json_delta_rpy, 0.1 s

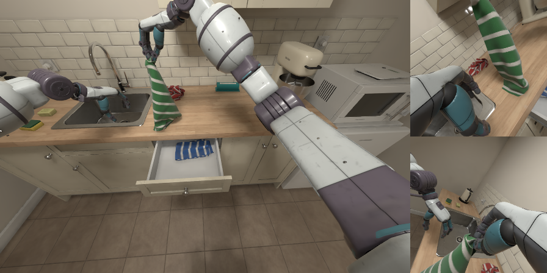R 854 155 1280, 13 28 -95, 42 85 31, 0, tips 23 53 153, 30 74 154, 6 65 156. L 794 362 1057, 16 -6 -98, -89 41 -17, 72, tips 22 -12 154, 30 -104 155, 6 -104 155. Base. Head -5 45. Camera 196 -7 1447, 70 -6 -71, -9 -100 0

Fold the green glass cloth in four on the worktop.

{"right": {"position": {"x": -3.9, "y": -1.6, "z": -3.3}, "rotation": {"roll": -0.2, "pitch": -0.1, "yaw": -0.1}}}
